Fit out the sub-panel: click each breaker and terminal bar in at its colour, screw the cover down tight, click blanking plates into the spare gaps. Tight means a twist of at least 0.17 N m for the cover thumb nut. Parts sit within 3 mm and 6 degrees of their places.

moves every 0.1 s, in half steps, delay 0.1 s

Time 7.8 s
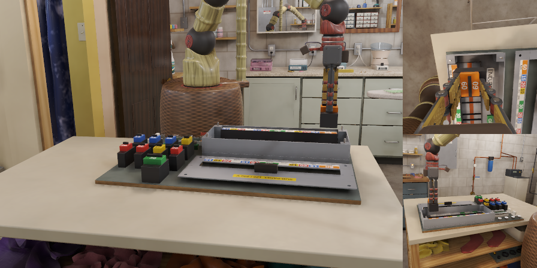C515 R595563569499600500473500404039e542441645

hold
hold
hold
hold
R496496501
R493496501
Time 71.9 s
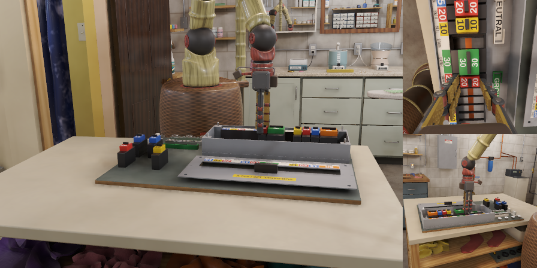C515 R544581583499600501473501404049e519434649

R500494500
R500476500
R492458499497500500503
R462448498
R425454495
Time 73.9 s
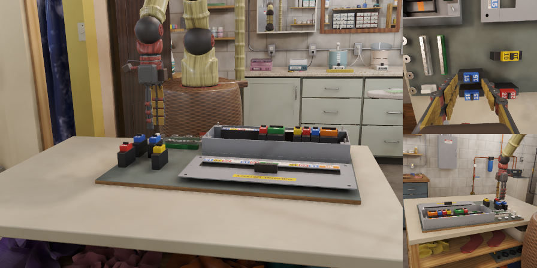C515 R457574574501600501473501404052e477433647

hold
hold
hold
hold
hold
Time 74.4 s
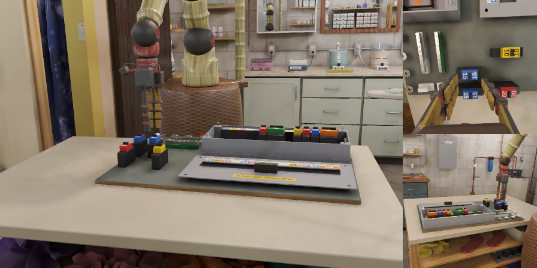C515 R456575574501600501473501404052e477433647

R503498500
R506498501
hold
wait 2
R500506503
R500516503
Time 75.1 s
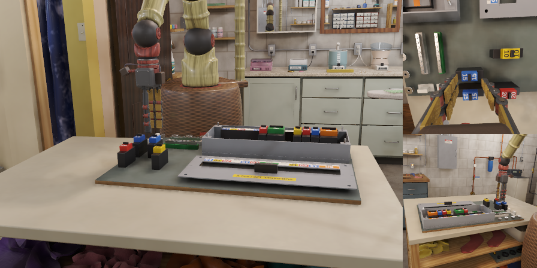C515 R457575573500600501473501404052e477433646

R500530503
R501534502498500501483
R501532504
R503520503498500501478
R501506502
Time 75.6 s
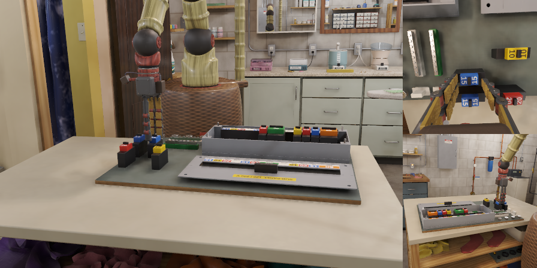C515 R457583573500600501473501404052e476437643

R503500503
hold
hold
hold
hold
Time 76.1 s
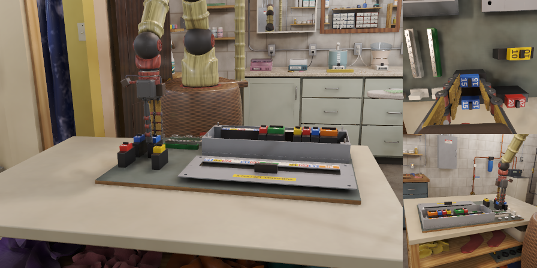C515 R457584574500600500473500404039e476437643

R501496502
R501494502
R501480502
R505462503
R519434505
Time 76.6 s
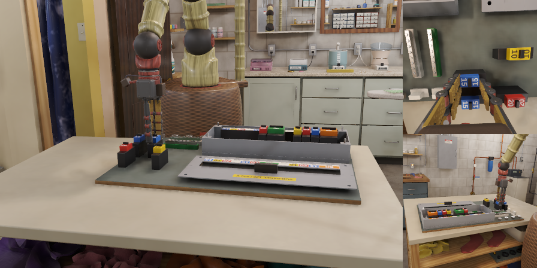C515 R457582573500600500473500404038e477436644

R540416508
R574414511
R606428518
R626450520
R633466519502500499500
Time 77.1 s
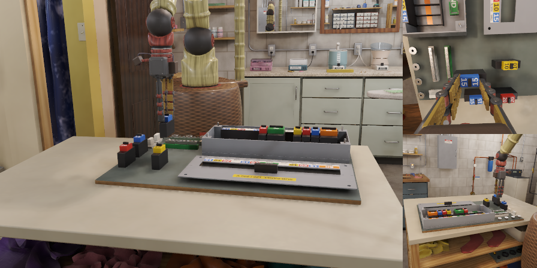C515 R473565576499600500473500404038e488425655

R636482520
R637490521
R637496521
R636496522
R634496521
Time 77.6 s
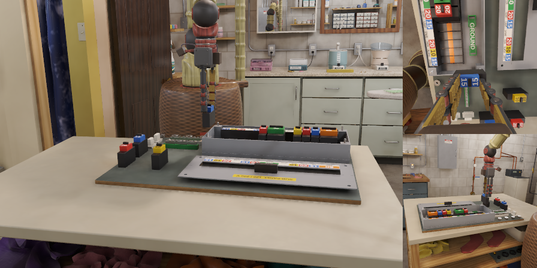C515 R507562580498600500473500404038e502423660

R628498519
R609498516
R587500514
R560502510
R538504508
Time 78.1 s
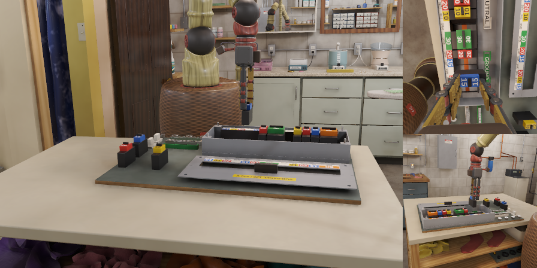C515 R532562584498600500473500404038e510423660

R517502504
hold
hold
hold
hold
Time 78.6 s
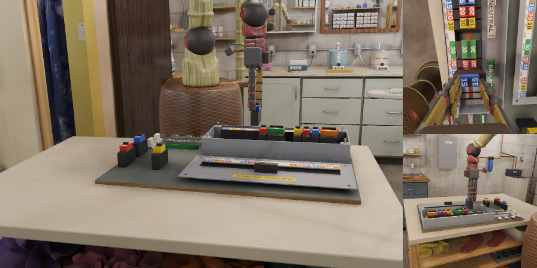C515 R538563585499600501473500404038e512424660

hold
R494496502
hold
hold
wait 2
R498508501498500501500
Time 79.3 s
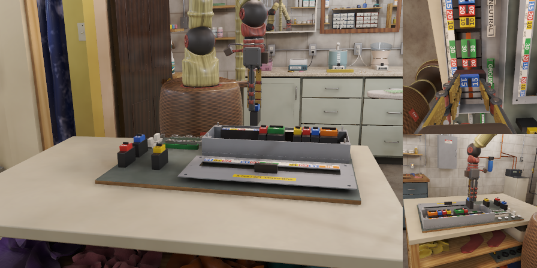C515 R537563585499600501473500404038e512424660

R498522501496500501500
R498538504496500501500
R498544504494500499500
R498546504496500501500
R498542504
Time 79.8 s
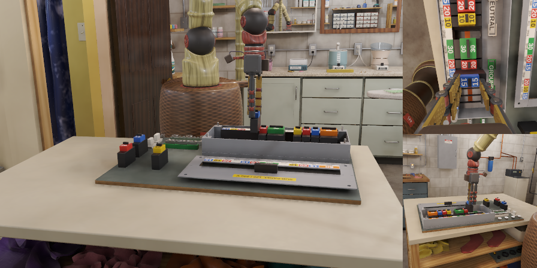C515 R537570585498600498473498404038e514427657

R498536504
R497528503
R497520500502500499500
R496516498506500498510
R496518498
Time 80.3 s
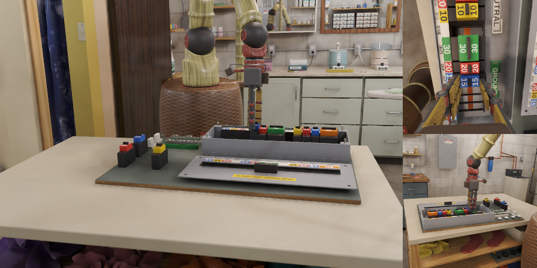C515 R537579585498600497473497404038e516431653

R497520500503500497500
R497526500
R498534501
R498538501500500500497
R498540504
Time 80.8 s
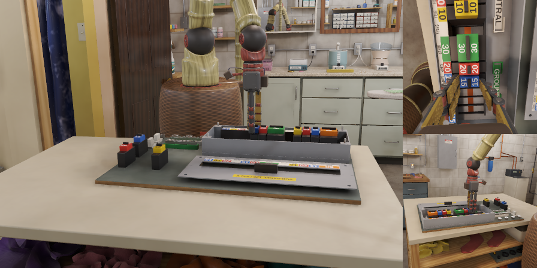C515 R537582584500600500473500404050e516433649

R498538504
R498534504
R498518501
R498502501
R498496501
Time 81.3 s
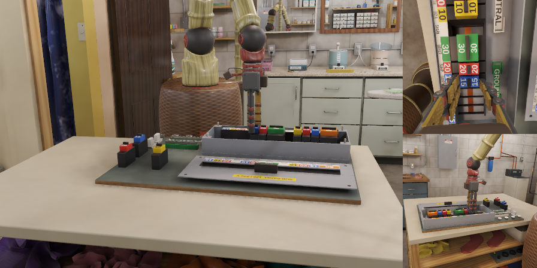C515 R537581585500600501473501404040e516433649

R500492500498500501509
R500490500
hold
hold
R497490500
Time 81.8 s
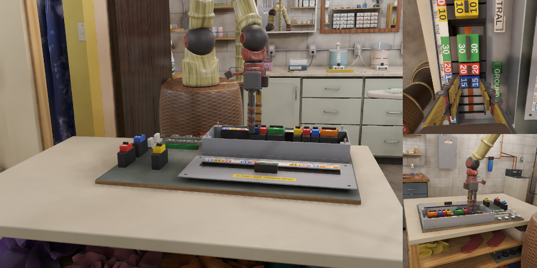C515 R537581584499600501473501404041e516432650

hold
hold
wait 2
R498496501500500500489
hold
hold
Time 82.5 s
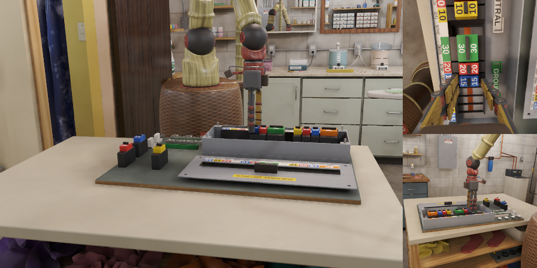C515 R537580584499600500473500404049e515432651

hold
hold
hold
R497504500
R497514500
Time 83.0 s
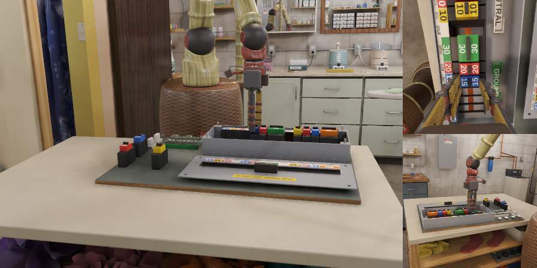C515 R537580585499600501473500404039e515432651

R496526501
R496534501
R496536501
R497540503
R497542503
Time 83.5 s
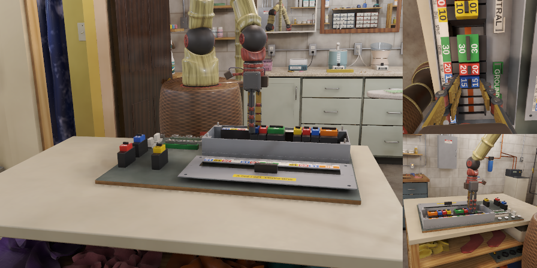C515 R537581585500600501473501404040e516433648

R497540503
R496528501
R497510500
R497498500
R497492500
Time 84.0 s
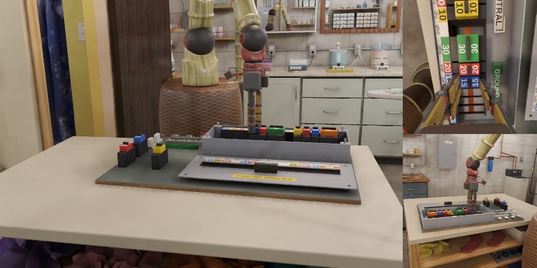C515 R537581585499600501473501404040e516433649

R497490500
hold
hold
hold
R497496503500500500500
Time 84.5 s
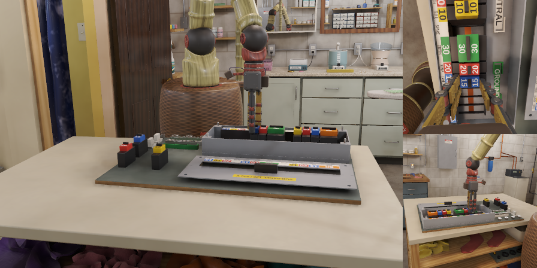C515 R537581585499600501473501404039e516432650

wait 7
R497496503500500500509
hold
hold
hold
hold
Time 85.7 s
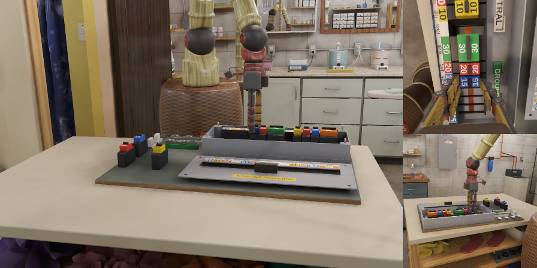C515 R537581585499600501473501404049e516432650

hold
R500494500
R498476501497500500500
R490458498497500500503
R461448488
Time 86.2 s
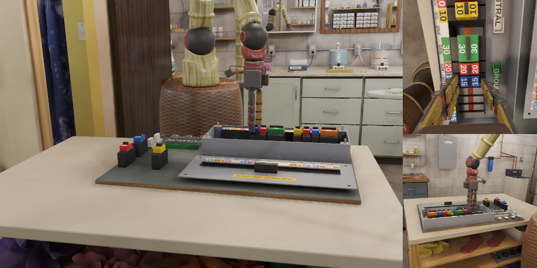C515 R537577584499600500473500404049e515430653

R427456478
R392474467
R373490460
R363498458
R363498458
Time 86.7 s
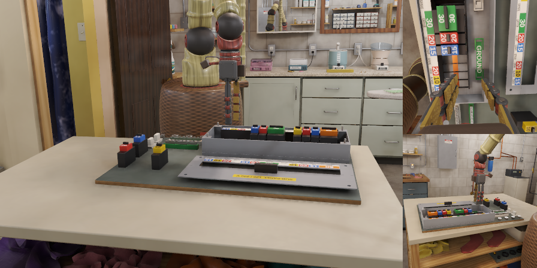C515 R512572576500600500473500404052e503429651

R363496460
R363496458
R362498459
R362498459
R363498458
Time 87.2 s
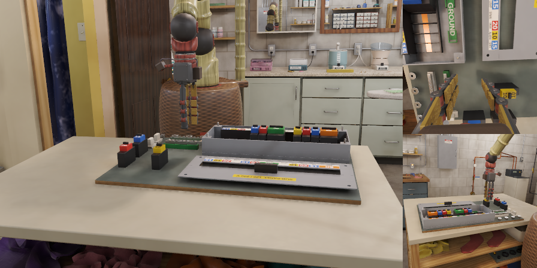C515 R478572566500600500473501404052e488433644

R365498459501502502500
R367500459
R374500461
R392502467
R417506475
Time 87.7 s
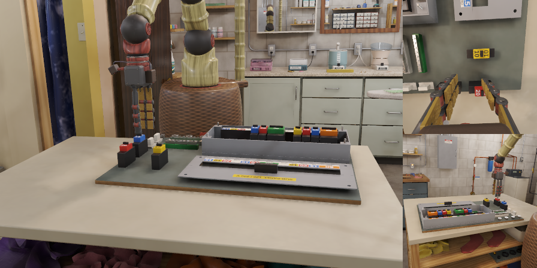C515 R446572555501600502473502404052e472441637

R448512484
R475518492
R493512498
hold
hold
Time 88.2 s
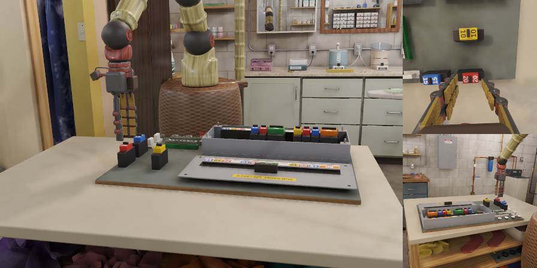C515 R439576553500600501473501404052e468445634

hold
R501496502
hold
hold
R504496502
hold
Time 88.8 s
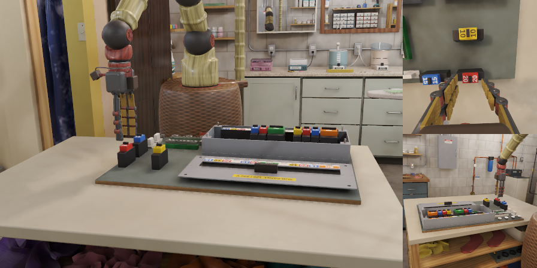C515 R439575553500600501472501404052e468445634

R505496503
hold
hold
R501498502
R500506500
R500516500
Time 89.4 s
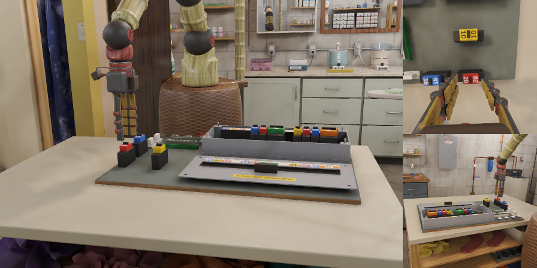C515 R439576553500600501473501404052e468445633

R500528500500498500500
R503534500500498500483
R501530502
R501520502498500501478
hold
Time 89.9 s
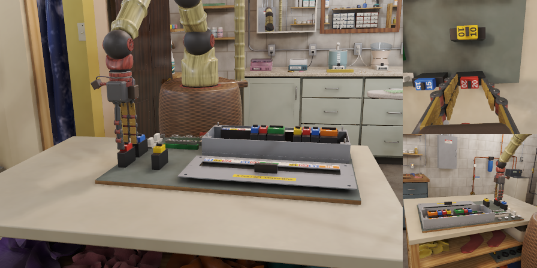C515 R439583552500600501473501404049e467449631

R504500505
hold
hold
hold
R501494502
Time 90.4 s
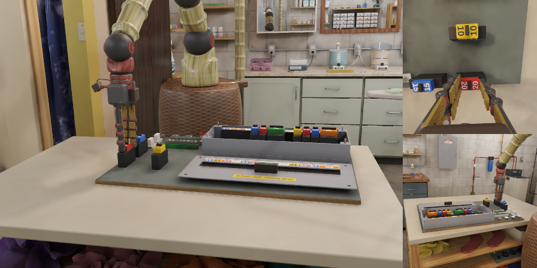C515 R439584552500600501473501404039e467450631

R501482502
R505462503
R519436510
R539418519
R570416531
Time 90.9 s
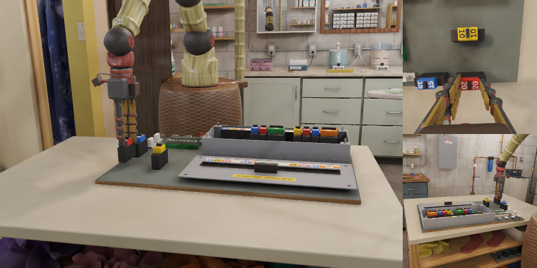C515 R441576553500600501473500404039e471443635

R597428542
R616450549502500499500
R623464551
R624478553
R627486553
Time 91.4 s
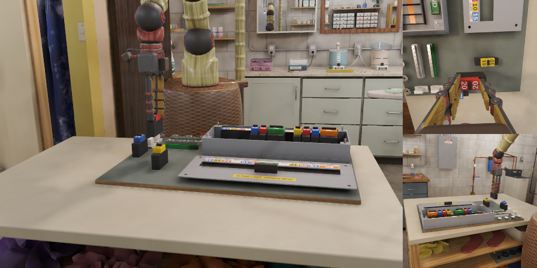C515 R467563563499600500473500404039e485430648

R627494553
R627496553
R627498553
R627498553
R623496551
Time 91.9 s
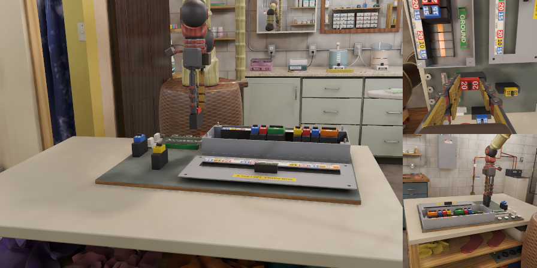C515 R495562575499600500473500404039e496425656

R616498549
R598498543
R579500536
R555502525
R534504516
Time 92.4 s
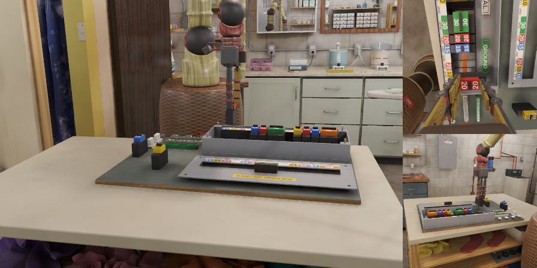C515 R523562587499600501473500404039e507422663

R515502506
hold
hold
hold
hold
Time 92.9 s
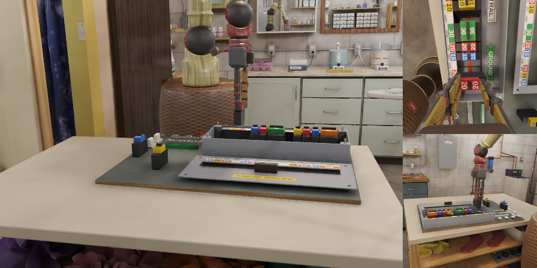C515 R526563588499600501473501404039e507422663

hold
hold
R495496504
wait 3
R497510500498500501500
R497524500497500503500
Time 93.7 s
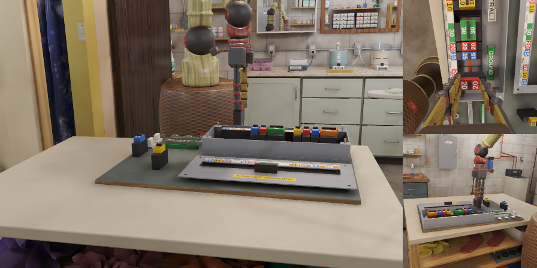C515 R526563588499600501473501404039e507423663

R498538501496500501500
R498544504496500501500
R498546507496500501500
R499544506
R498534504
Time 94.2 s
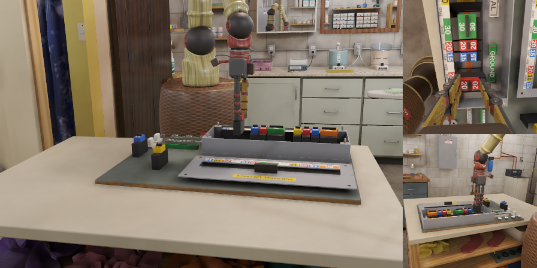C515 R526574588498600498473497404039e510427658

R497528503
R496520498503500497500
R497518497506500498509
R497518497
R497520500502500499500
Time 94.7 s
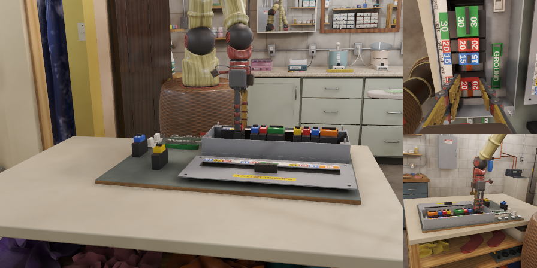C515 R526581588499600501473500404039e510431652

R496528501
R497534503
R497540500
R498542501
hold
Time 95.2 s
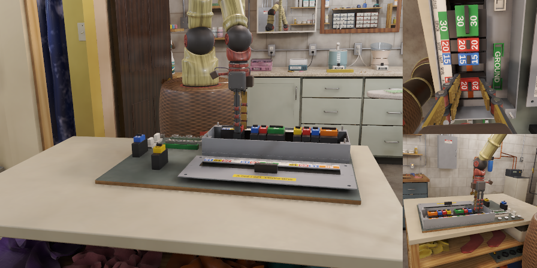C515 R526581588500600501473501404040e510432651

R497536503
R497520500
R497504500
R497496500
R497492500500500500510
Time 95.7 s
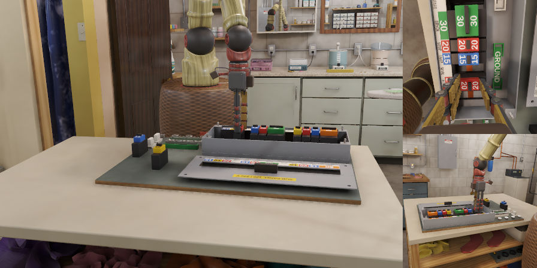C515 R526581588499600501473501404040e510431652

R497490500500500500509
hold
hold
hold
hold
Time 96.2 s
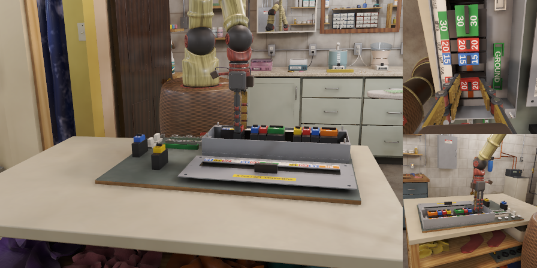C515 R526581588499600502473501404039e510431652

hold
hold
hold
hold
R498480501
R493462498500500500503
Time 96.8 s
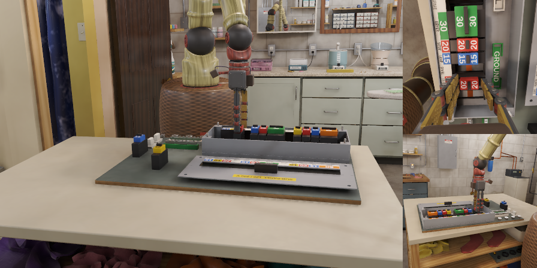C515 R526580588499600501473501404049e510430653

R469452482
R438458466
R406474443
R387488427
R379498424
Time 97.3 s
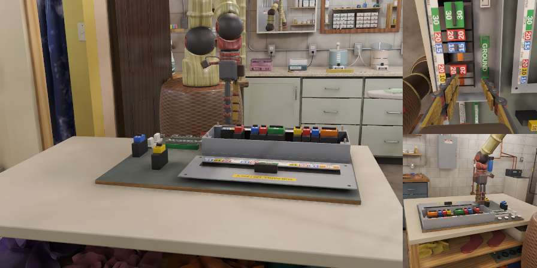C515 R513571579499600501473501404052e502429651

R378498422498500501500
R378496425
R379496426497500500500
R382498427
R386498428
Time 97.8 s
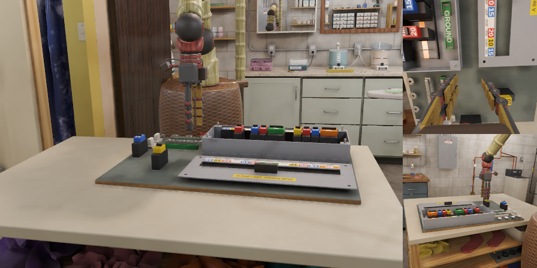C515 R483571559501600501473502404052e488437639

R402504438
R422506450
R450514468
R475516482
R493514495
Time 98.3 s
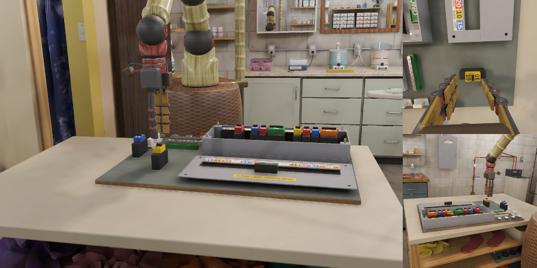C515 R463574546501600501473502404052e479445631

hold
hold
hold
hold
hold
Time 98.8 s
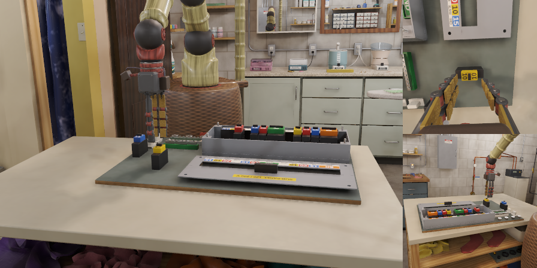C515 R462576546500600501473501404052e479445630

hold
R504496505
R505496503
hold
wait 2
R500506503
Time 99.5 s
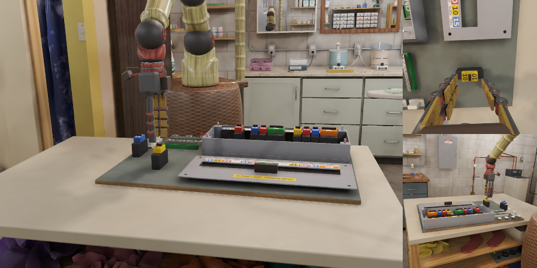C515 R463576546500600501473501404052e480445631

R500516503
R500530503
R500534500500500500483
R500530503
R501520502498500501478
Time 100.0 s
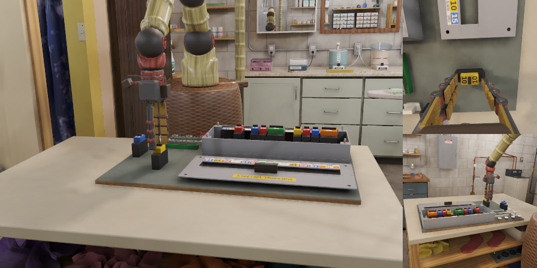C515 R463583546500600501473501404051e479449628

R501506502
hold
hold
hold
hold
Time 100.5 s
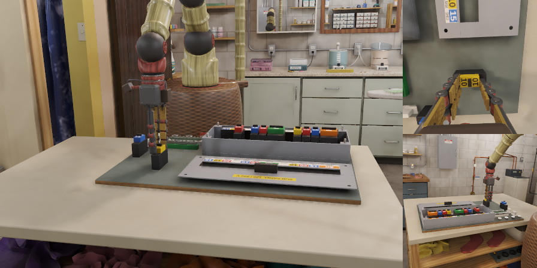C515 R463584546500600501473501404039e479450627

R501494502
R503480503
R505460506
R516430516
R533410530
